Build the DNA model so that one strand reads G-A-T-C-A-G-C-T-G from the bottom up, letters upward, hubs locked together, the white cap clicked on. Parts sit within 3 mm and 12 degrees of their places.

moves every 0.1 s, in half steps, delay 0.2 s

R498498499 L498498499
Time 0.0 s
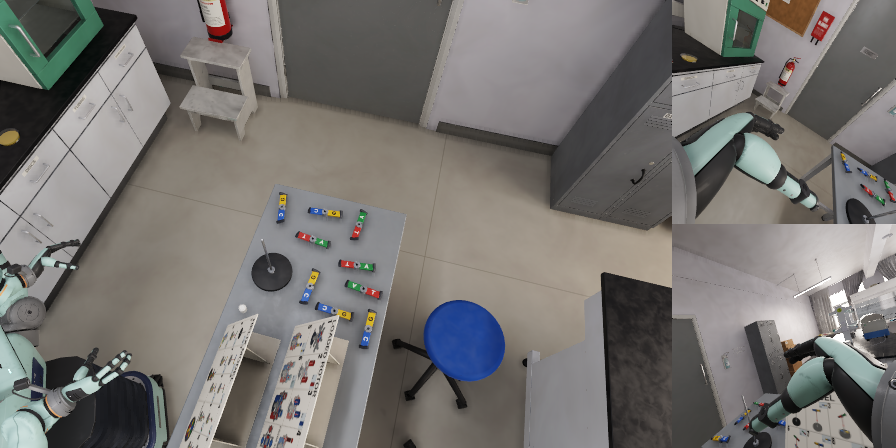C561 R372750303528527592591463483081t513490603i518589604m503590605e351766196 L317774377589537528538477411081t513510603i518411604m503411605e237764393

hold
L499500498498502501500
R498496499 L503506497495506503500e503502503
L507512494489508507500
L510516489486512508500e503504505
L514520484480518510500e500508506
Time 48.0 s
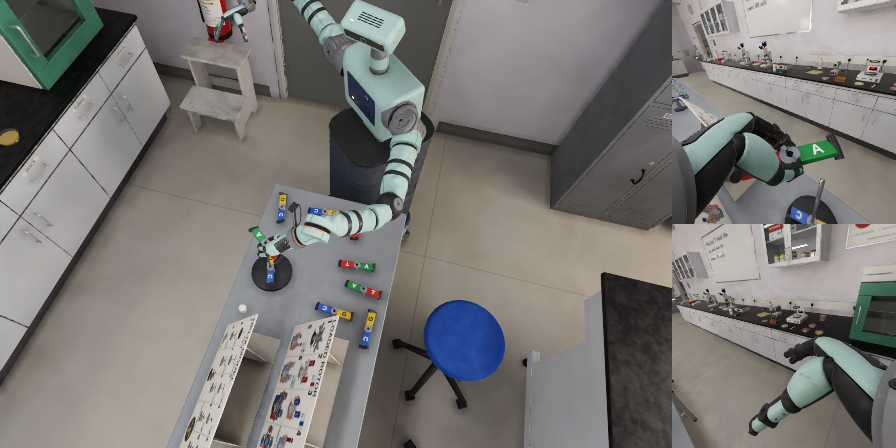C561 R414735564500564423400500499081t513490603i518589604m503590605e464746656 L452776388453576545569500572018t514478604i520448606m506446606e545775422

Lm499506497
hold
hold
hold
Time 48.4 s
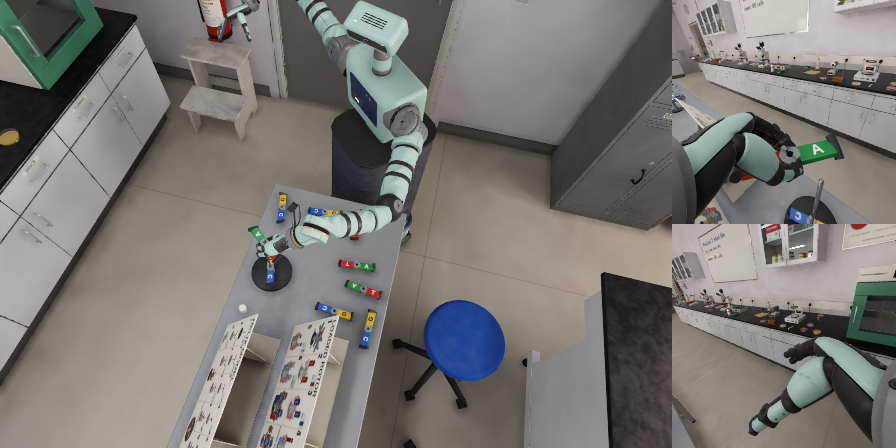C561 R416735564499564423400500501081t513490603i518589604m503590605e468746656 L451776388454576546570500571018t514478605i520448606m505446605e545775420

hold
hold
hold
hold
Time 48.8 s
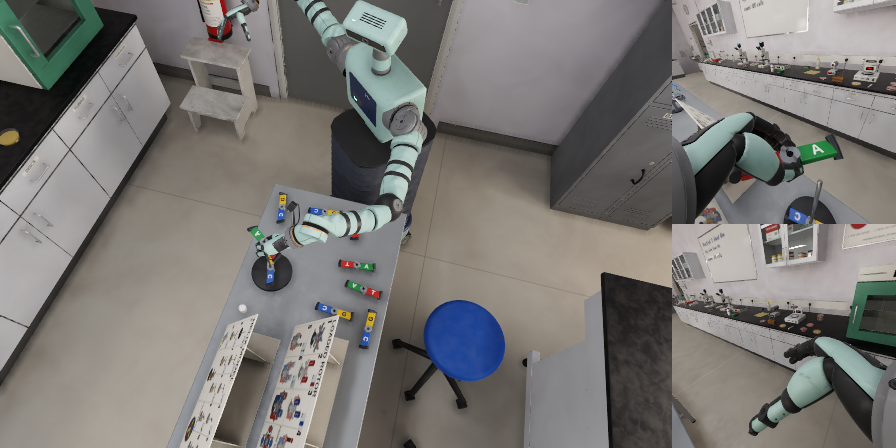C561 R416735565499564423400500501081t513490603i518589604m503590605e468746656 L451776389454576546570500571018t514478605i520448606m505447605e545775420

hold
hold
L503506505
L506516509
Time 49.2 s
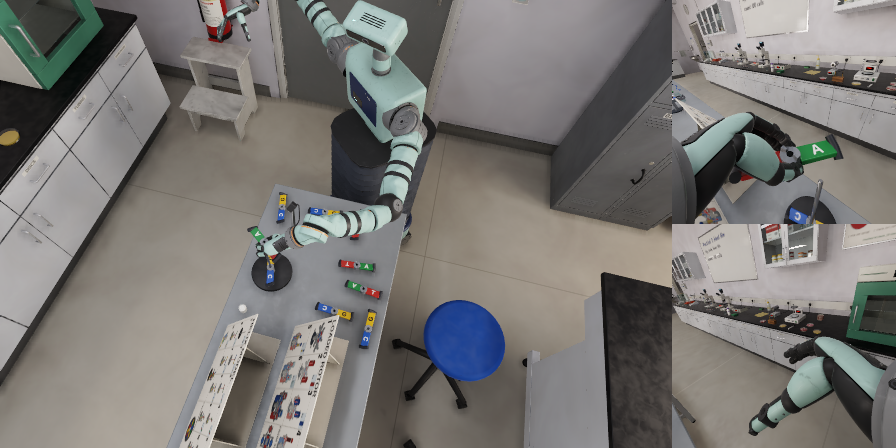C561 R416735565499564423400500501081t513490603i518589604m503590605e468746656 L451776388454576546570500571018t514478605i520448606m505447605e545775420

L506520509
L506520507
L503516505
L503510505
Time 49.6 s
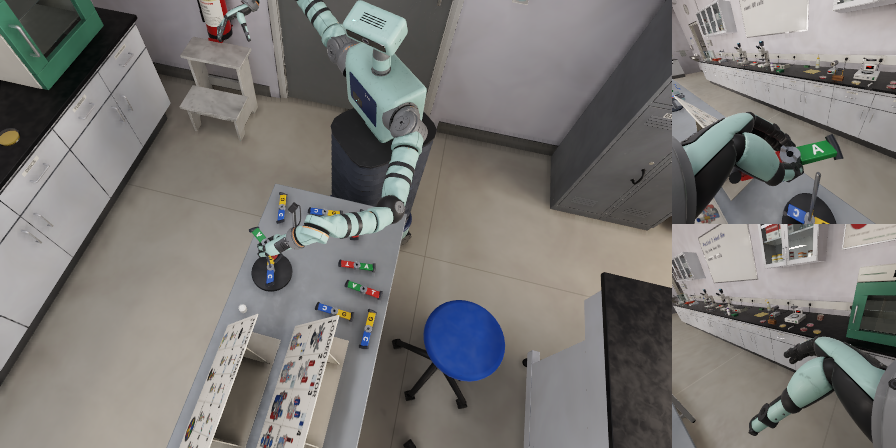C561 R416735565499564423400500501081t513490603i518589604m503590605e468746656 L451780390454576546570500572018t514478605i520448606m505447605e547777420

L503504503
L503500503
hold
hold
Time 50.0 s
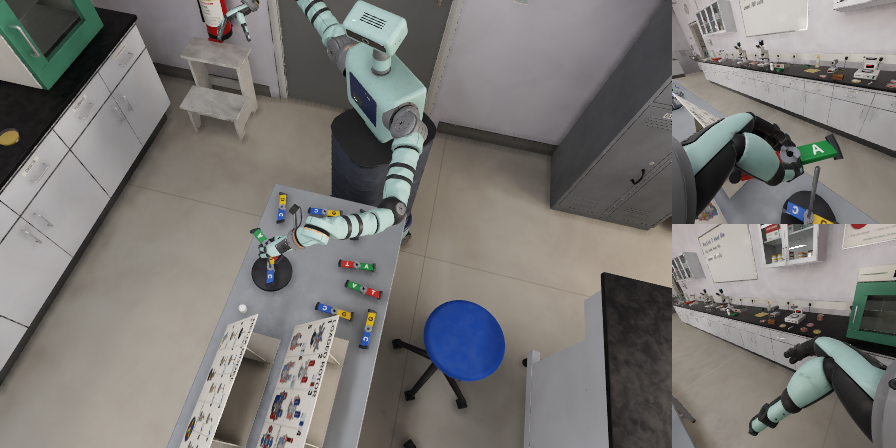C561 R416735565499564423400500501081t513490603i518589604m503590605e468746656 L452783390453576546570500571018t514478605i520448606m505447605e548779420

hold
L496498509500498500500
L491498521499498502500t500488497m500504498
L485500531499496504500
L483502536499496504500
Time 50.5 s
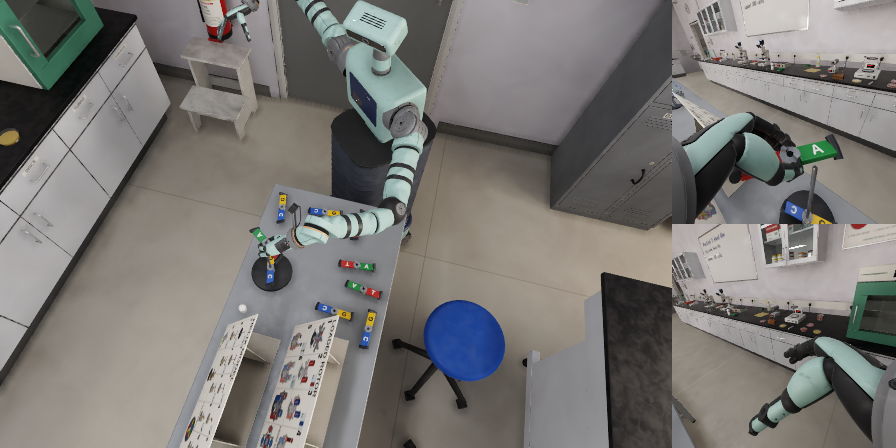C561 R416735565499564423400500501081t513490603i518589604m503590605e468746656 L450783393453576545569501572018t514478605i520448606m505447605e549780420

L483506531499496504500
L489510522
L497510511
L501506504
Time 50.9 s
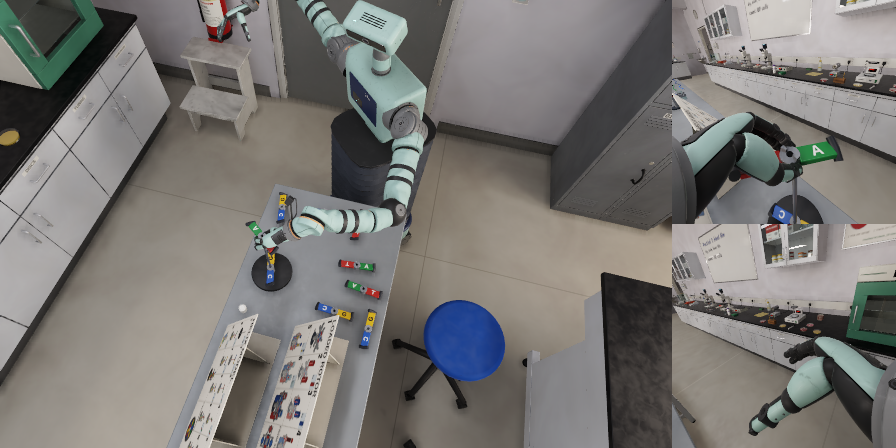C561 R416735565499564423400500501081t513490603i518589604m503590605e468746656 L447785398449575543567503574018t513478604i520448606m505446605e549782420

L502504501
L502506501
L502506501
L502506501
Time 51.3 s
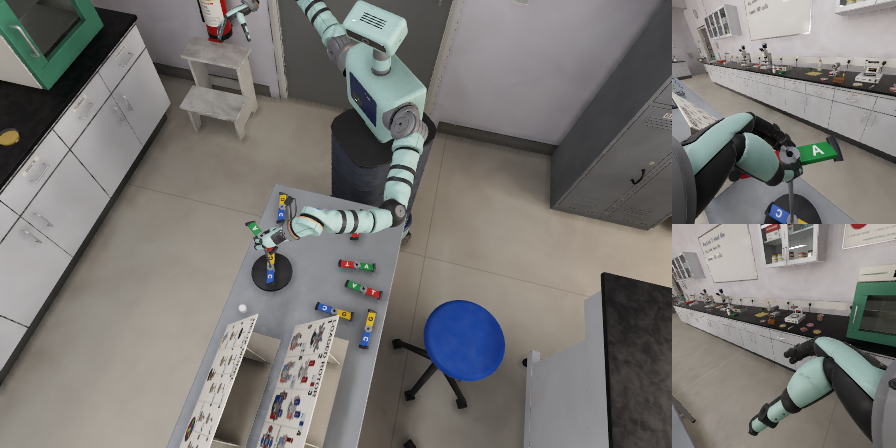C561 R416735565499564423400500501081t513490603i518589604m503590605e468746656 L446787399449575543567503574018t513478604i520448606m505446605e549784420

hold
hold
hold
L502510499500498500500
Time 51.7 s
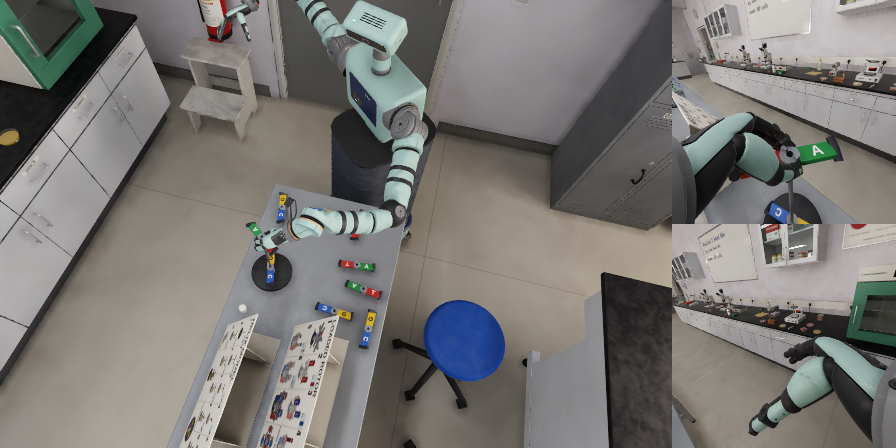C561 R416735565499564423400500501081t513490603i518589604m503590605e468746656 L446788399449575543567503574018t513478604i520448606m505446605e550785420

L502526499
L502542501
L504556501
L502572501t503489497
L502582501
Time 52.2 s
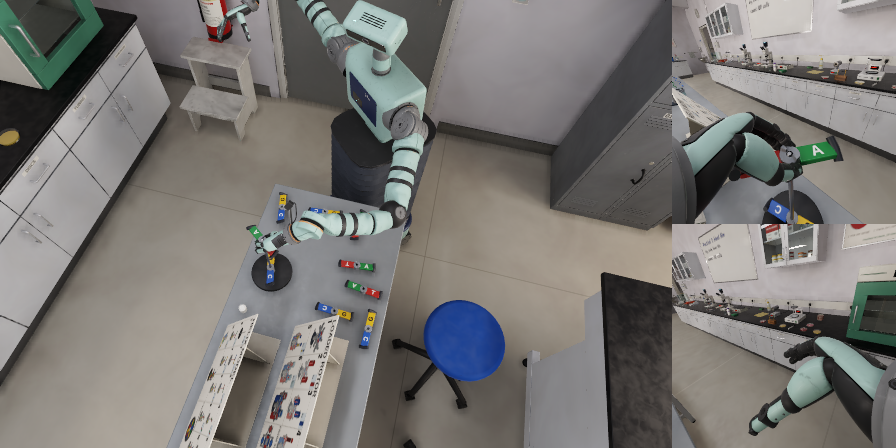C561 R416735565499564423400500501081t513490603i518589604m503590605e468746656 L446794399449575543566502575018t513478604i520448606m505446605e551788421

L503586503
L502586501
L502588501
L502586501
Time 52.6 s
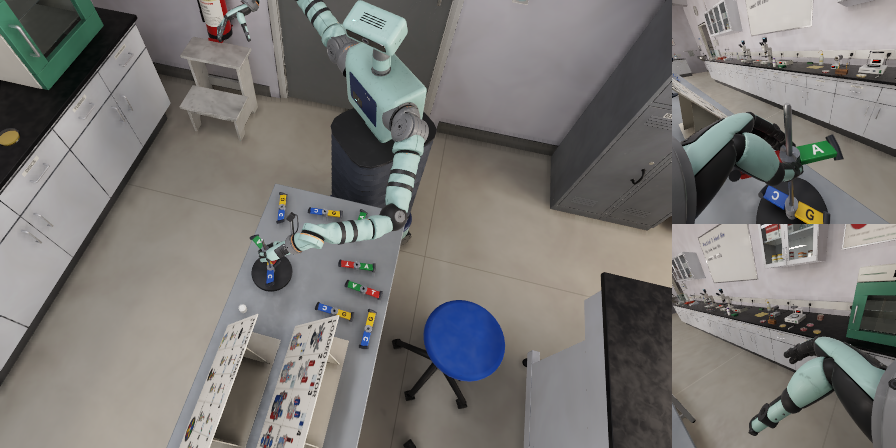C561 R416735565499564423400500501081t513490603i518589604m503590605e468746656 L446812399449575543567503575018t514477604i520448606m505446605e552797424

L502574501
L502564501
L504548501
L504532501t500489497i498508497
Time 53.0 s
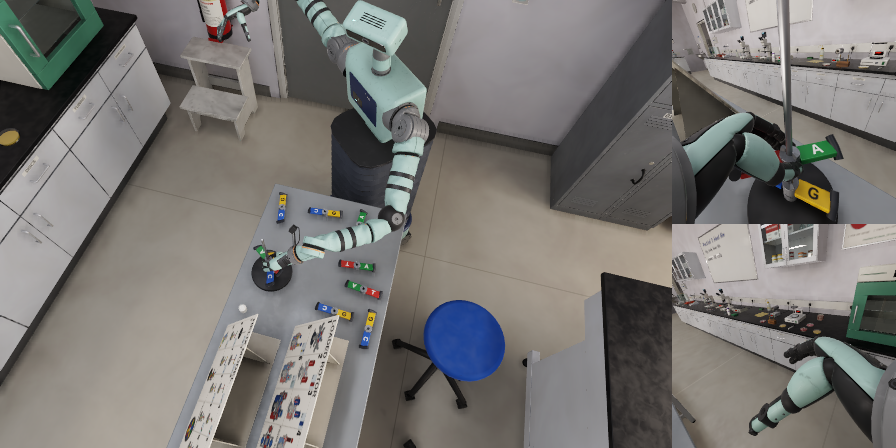C561 R416735565499564423400500501081t513490603i518589604m503590605e468746656 L446833399449575543567502575018t514477604i520448606m505446605e551806429

L502518501500506500500
L502508501500508500500
L502502501500500500500
L502500501500492500500
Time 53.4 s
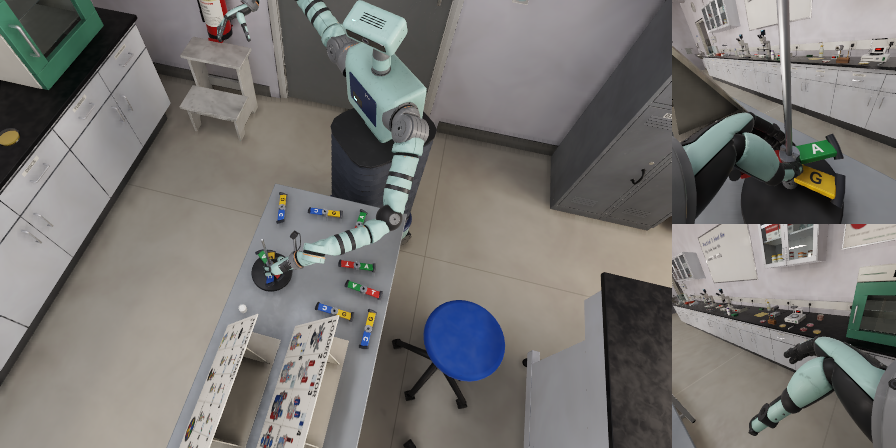C561 R415735565499564423400500501081t513490603i518589604m503590605e468746656 L446840399450575544568502573018t514477604i520448606m505445605e551808430

hold
hold
L502498501500498500500
hold
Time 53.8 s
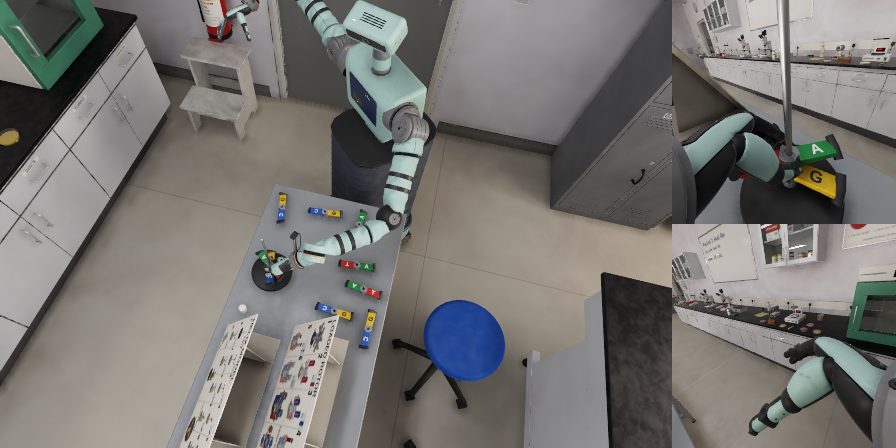C561 R416735565499564423400500501081t513490603i518589604m503590605e468746656 L446840399449574543566503575018t514477604i520448606m505445605e551809430

hold
L502496501t500492498i499506498m500504499
Lt500497500i500502500m500501500
Lt500501500i500499500m500499500
Lt500501500i500499500m500499500
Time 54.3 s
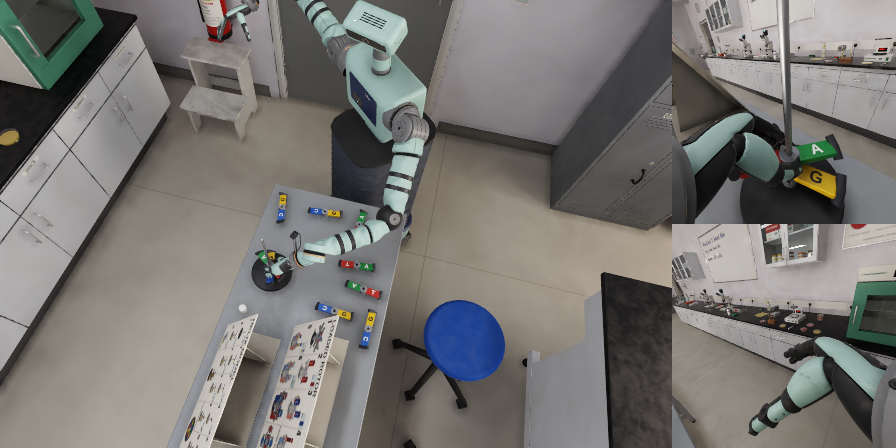C561 R416735565499564423400500501081t513490603i518589604m503590605e468746656 L446840399448574542566503575018t514477604i520447606m505445605e551809430

Lt500502500i500498500m500498500
Lt500502500i500498500m500498500
Lt500506500i500493500m500494500
Lt500507500i500490499m500493500
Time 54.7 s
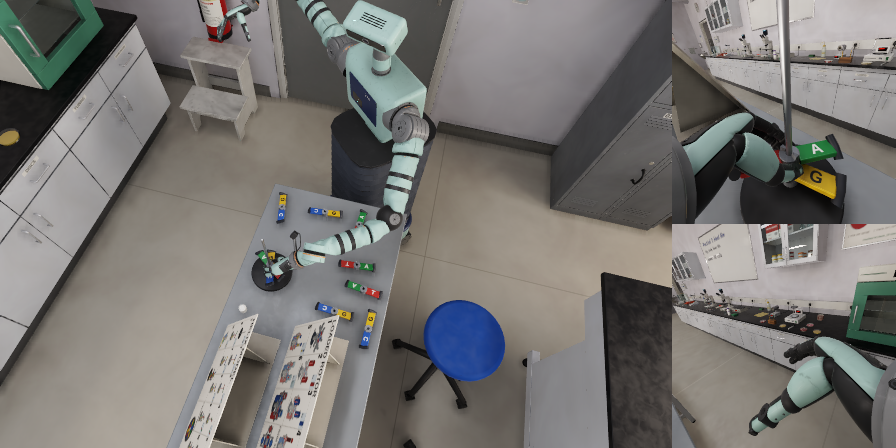C561 R416735565499564423400500501081t513490603i518589604m503590605e468746656 L446841399448575542566503575022t513479604i520445606m505443605e551809430

L502494501m500494500
hold
hold
L502496499
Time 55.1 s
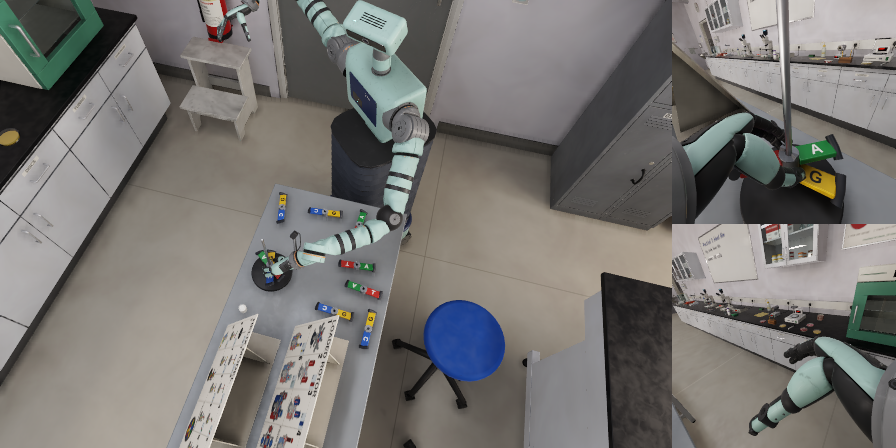C561 R416735565499564423400500501081t513490603i518589604m503590605e468746656 L446840399448575542566503575035t513485604i520437605m505437605e551809430

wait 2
L509486496t499500500
L518474489
L524466483
L528460480
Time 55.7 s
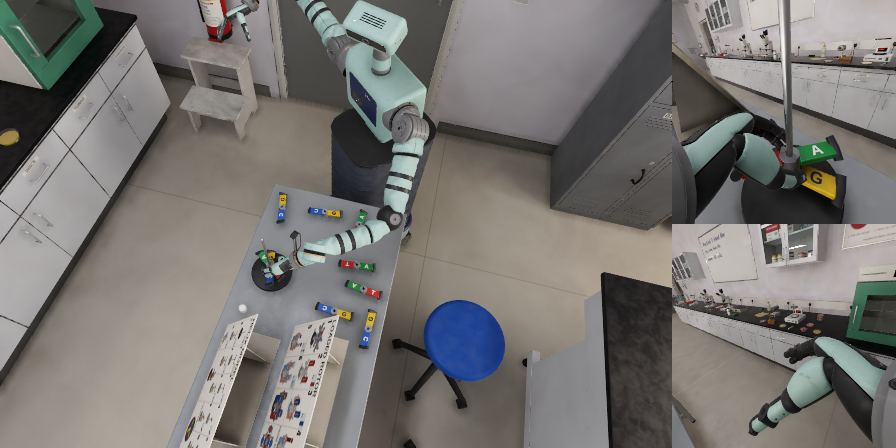C561 R415735565499564423400500501081t513490603i518589604m503590605e468746656 L447839399448574542566503575038t513486604i520435605m505436605e552808430

L533456477
L538458480501498502500
L549474489503496503500
L562494500505494503500
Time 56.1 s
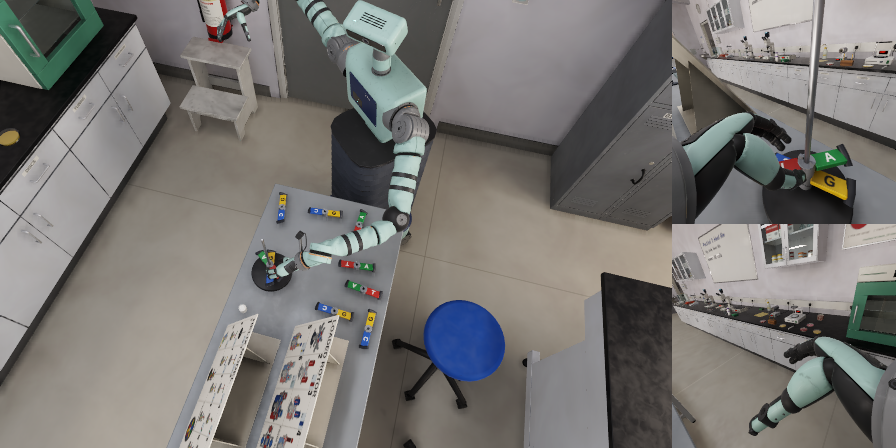C561 R416735565499564423400500501081t513490603i518589604m503590605e468746656 L453831394448575542566503575038t512486604i520435605m505436605e557805427

L580508506505492505500
L592518513506490507500
L600522517506486507500
L602520516506484507500
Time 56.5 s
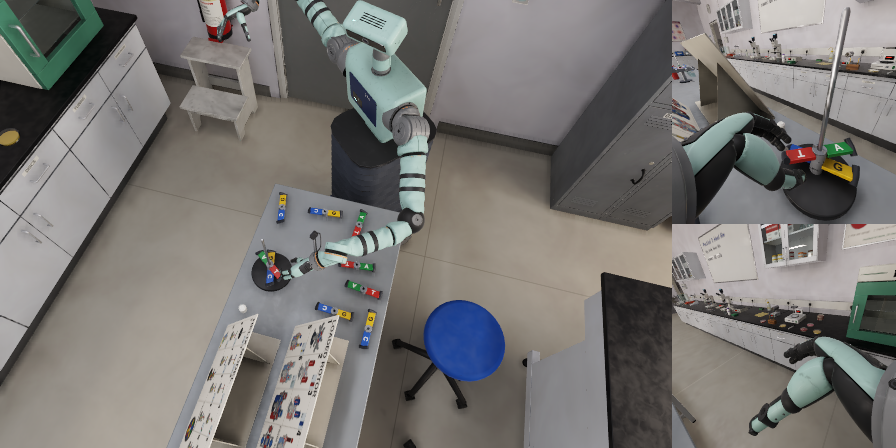C561 R415735565500564423400500501081t513490603i518589604m503590605e468746656 L466829393444572541562503579038t512486604i520435605m505436605e571804426

L604518516505482505500
L604518516505480503500e598502542
L604516516503478503500
L604512516502478501500
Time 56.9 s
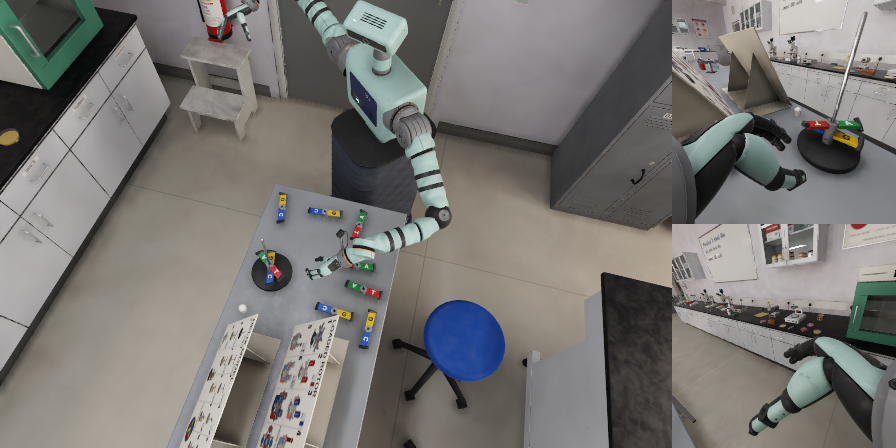C561 R416735565499564423400500501081t513490603i518589604m503590605e468746656 L488834396436568536551502586038t512486604i520435605m505436605e595805431

L604510516502476499500
L604510516502474499500
L602508516501476498500
L595506516501478498500
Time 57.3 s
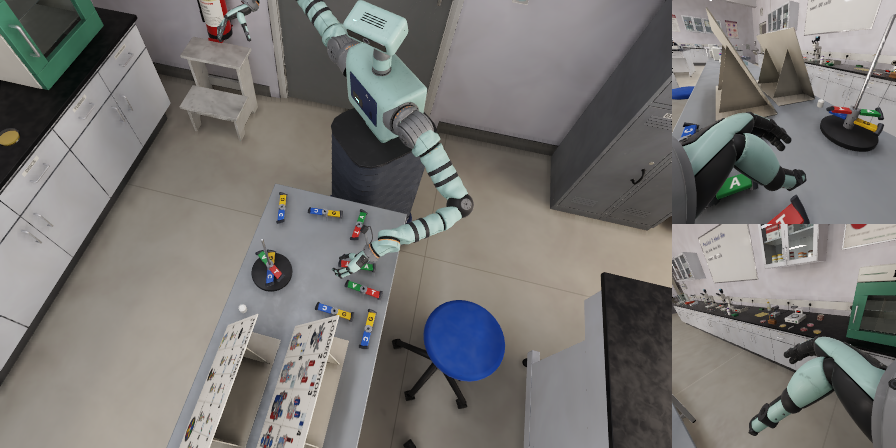C561 R416735565499564423400500501081t513490603i518589604m503590605e468746656 L510837399430567526535501594038t512486604i520435605m505436605e615805444

L585506515499482498500
L570508513499486498500
L544514509499490498500
L520518505499494498500
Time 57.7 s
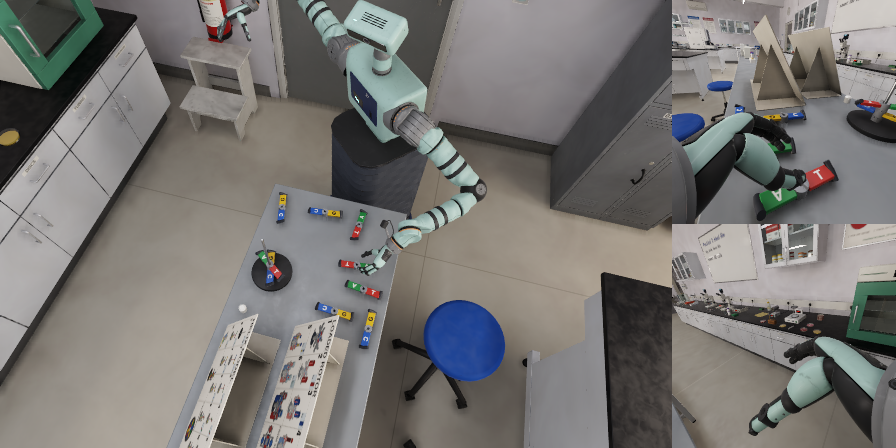C561 R416735565499564423400500501081t513490603i518589604m503590605e468746656 L531839402428568514519500598038t512486604i520435605m505436605e628806460

L505518503
L499516502
L496508501
L498502501
